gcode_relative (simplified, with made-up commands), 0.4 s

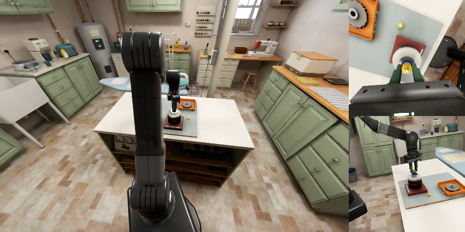R 512 -251 167, 0 0 -100, -100 6 0, 28. Camera -90 -30 669, 70 -26 -67, -35 -94 0

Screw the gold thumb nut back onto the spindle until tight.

G91 G1 X0.0 Y-0.1 Z0.0 A-0.1 B0.0 C-47.5 S0.2
